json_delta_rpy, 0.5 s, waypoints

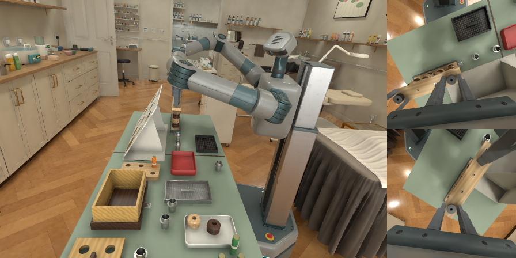R 619 -163 177, 0 0 -100, 78 63 0, 36. L 574 10 177, 0 0 -100, -4 100 0, 36. Base. Camera 276 1200 580, 14 -90 -42, -98 -19 9

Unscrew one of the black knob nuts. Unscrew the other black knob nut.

{"right": {"position": {"x": 0.5, "y": -0.1, "z": 0.6}, "rotation": {"roll": 0.0, "pitch": 0.0, "yaw": 3.0}, "grip": 0.17}, "left": {"position": {"x": 0.0, "y": -0.2, "z": -0.8}, "rotation": {"roll": -0.1, "pitch": -0.5, "yaw": 3.0}, "grip": 0.18}}
